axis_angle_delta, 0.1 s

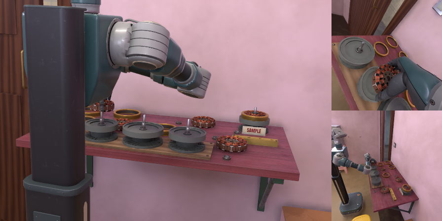R 467 152 145, 0 1 -100, 84 54 0, 94, tips 15 -7 124, 20 105 124, 4 101 126, -12 97 122, -28 99 105. Base. Camera -814 -447 478, 94 24 -24, 26 -96 4

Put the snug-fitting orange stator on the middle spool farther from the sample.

position: 0.4 0.2 -0.9; rotation: -0.37 -0.59 0.72 0.3; gripper: 8.0; thumb: 0.1 3.4 0.2; index: -0.1 -1.6 0.4; middle: 0.0 -0.9 0.0; ring: 0.0 -0.3 0.1; little: 0.0 0.0 0.0
base: 0.0 0.0 0.0
